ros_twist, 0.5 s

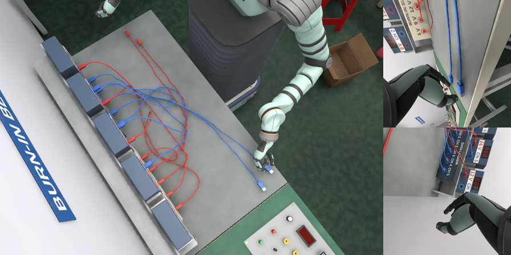R 468 -269 151, 46 -64 -61, 81 58 0, 14, tips 12 21 104, 13 58 106, 6 36 63. L 290 576 33, -5 79 -61, -100 -6 0, 13, tips 12 -21 104, 13 -57 105, 5 -36 63. Base. Camera 607 510 1094, -16 -20 -97, -81 58 1

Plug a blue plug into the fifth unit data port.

right_twist: {linear: {x: 0.000, y: 0.000, z: 0.000}, angular: {x: 0.00, y: 0.00, z: 0.00}}
right_gripper: {position: 0.014}
right_thumb: {thumb_x: 0.000, thumb_y: 0.000, thumb_z: 0.000}
right_index: {index_x: 0.000, index_y: 0.000, index_z: 0.000}
right_middle: {middle_x: 0.000, middle_y: 0.000, middle_z: 0.000}
left_twist: {linear: {x: 0.000, y: -0.001, z: -0.035}, angular: {x: 0.00, y: 0.00, z: 0.02}}
left_gripper: {position: 0.007}
left_thumb: {thumb_x: 0.002, thumb_y: -0.010, thumb_z: 0.000}
left_index: {index_x: 0.000, index_y: 0.006, index_z: 0.000}
left_middle: {middle_x: 0.000, middle_y: 0.000, middle_z: 0.000}
cmd_vel: {linear: {x: 0.000, y: 0.000}, angular: {z: 0.000}}
